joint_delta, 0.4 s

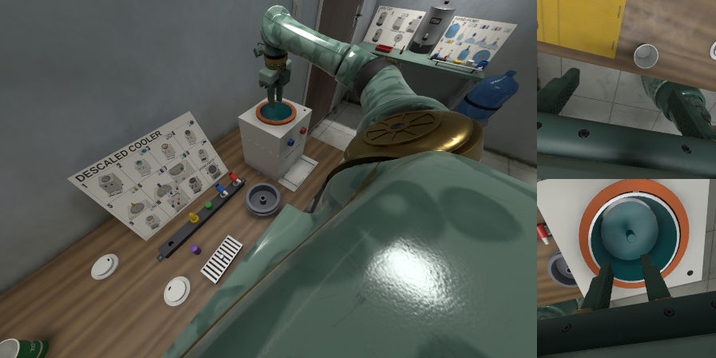R joints 58 73 -42 84 118 -125 49, 437 -554 321, 3 -8 -100, 0 -100 8, 35. L joints 40 100 -33 130 131 -104 67, 301 415 347, 1 0 -100, 0 -100 0, 110. Torso joints 402. Base. Camera 90 -59 670, 36 -47 -80, -79 -61 0

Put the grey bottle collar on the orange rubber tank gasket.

R502503454674546502681510 B500500500
